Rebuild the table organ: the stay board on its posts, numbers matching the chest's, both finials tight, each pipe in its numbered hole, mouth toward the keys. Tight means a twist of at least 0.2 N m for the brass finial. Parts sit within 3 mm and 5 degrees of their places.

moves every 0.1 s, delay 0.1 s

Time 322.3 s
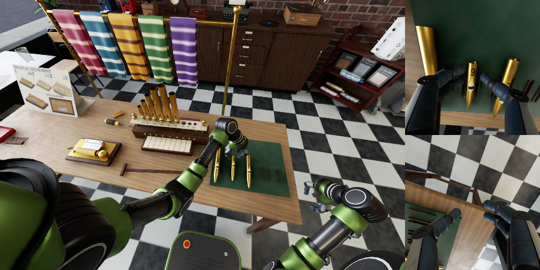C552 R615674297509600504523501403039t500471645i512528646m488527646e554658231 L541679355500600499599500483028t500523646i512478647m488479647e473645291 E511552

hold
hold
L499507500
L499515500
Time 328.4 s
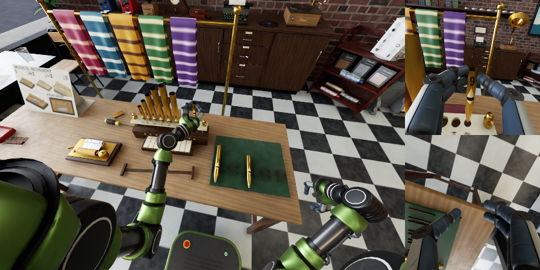C552 R615674298509600504523501403039t500471645i512528646m488527646e554658231 L488626394515499599599501485012t500514644i512486647m488486646e447657262 E511552

L500537499
L500536499
L499531499
L499522499
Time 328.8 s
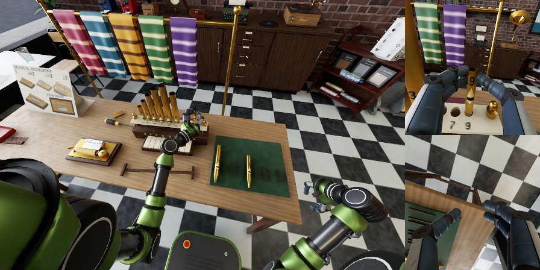C552 R615674298509600504523501403039t500471645i512528646m488527646e554658231 L489638394514499599599501486012t500514644i512486647m488486646e447658259 E511552

L499516499
L500510499
L500507499
hold
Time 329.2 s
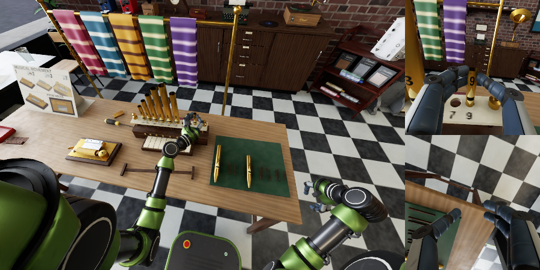C552 R615674298509600504523501403039t500471645i512528646m488527646e554658231 L488644394514499599599501486012t500514644i512486647m488486646e446658258 E511552

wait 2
L499501499t500480491i500520492m500519492
Lt500493498i500507498m500507498
Lt500501500i500499500m500499500
Lt500502500i500498500m500498500
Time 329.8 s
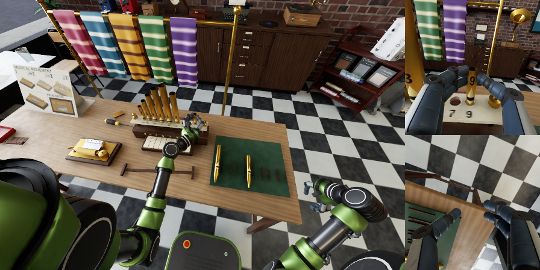C552 R615674298509600504523501403039t500471645i512528646m488527646e554658231 L488645394514499599599501486013t500515645i512486647m488486647e446658258 E511552

L499501497t500503499i500497499m500497499
L498499495t500503500i500496500m500496500
L498499493t500503500i500497500m500497500
L498498491i500497500m500497500
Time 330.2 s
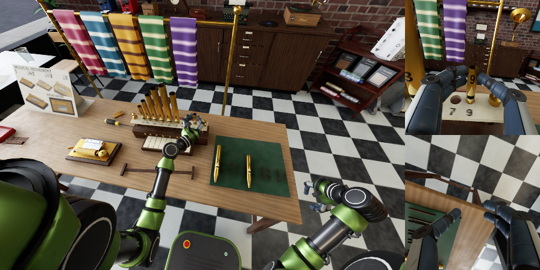C552 R615674298509600504523501403039t500471645i512528646m488527646e554658231 L488645393514500599599501486021t500519644i512482647m488482647e446658256 E511552

L497497483t500502501
L498496473499501500500t500504501i500496500m500496500
L507498466493501501500
L519501465487501502500
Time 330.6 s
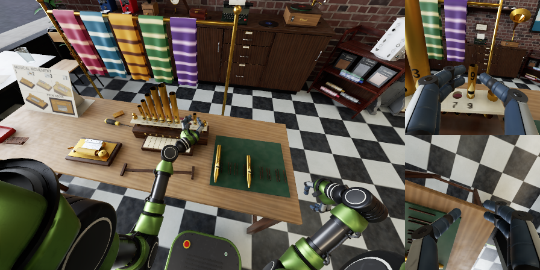C552 R615674298509600504523501403039t500471645i512528646m488527646e554658231 L488645389514500599599501486026t500522645i512479647m488479646e445658252 E511552

L530505471482500503500
L535509478478500503500t500501500
L538511484477500503500
L539512486476500503500
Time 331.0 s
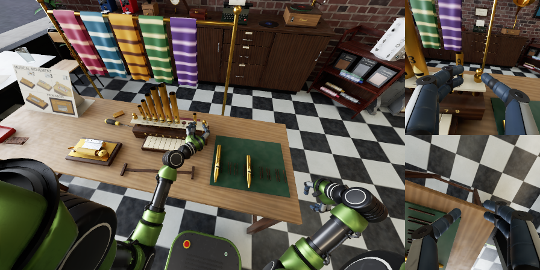C552 R615674298509600504523501403039t500471645i512528646m488527646e554658231 L496646379515518597599501485030t500524645i512477647m488477647e444658248 E511552

L539513486476500504500
L539513486475500504500
L539513486475500504500
L539513486475500503500
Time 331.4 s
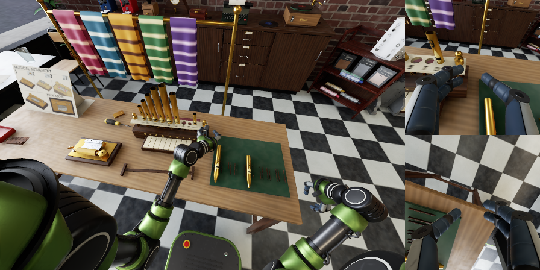C552 R615674298509600504523501403039t500471645i512528646m488527646e554658231 L511652373513547587599501484031t500524645i512477647m488477647e448658259 E511552

L540513487476500503500
L540513487476500503500
L540513487476500504500
L540513487475500504500
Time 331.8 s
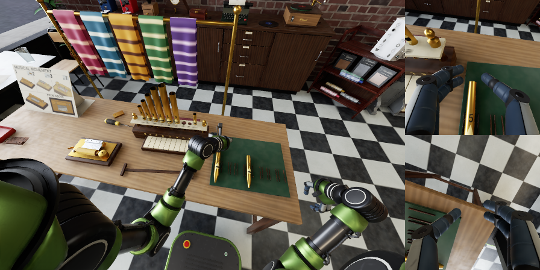C552 R615674298509600504523501403039t500471645i512528646m488527646e554658231 L522657369511567573599501484031t500524645i512477647m488477647e455656267 E511552

L540513487475500504500
L540513487475501503500
L540513487476501503500
L540514487476501503500
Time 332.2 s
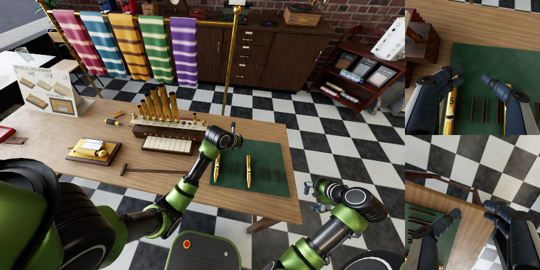C552 R615674298509600504523501403039t500471645i512528646m488527646e554658231 L536662365507585551599501484031t500524645i512477647m488477647e465652278 E511552

L540514488476500503500
L540514488476500503500
L540514488476500503500
L538516488477501503500
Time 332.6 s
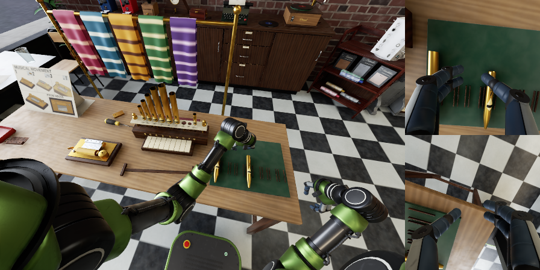C552 R615674297509600504523501403039t500471645i512528646m488527646e554658231 L551668359503597523599501483031t500524645i512477647m488477647e479643291 E511552

L531522490481501502500
L521526492486500502500
L511521495
hold
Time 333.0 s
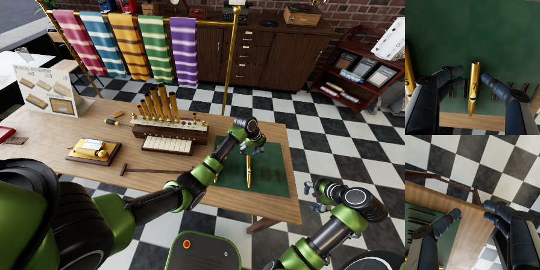C552 R615674297509600504523501403039t500471645i512528646m488527646e553658231 L560675356499600503598501483031t500524645i512477647m488477647e485638296 E511552

L500504499499500499500
hold
hold
hold
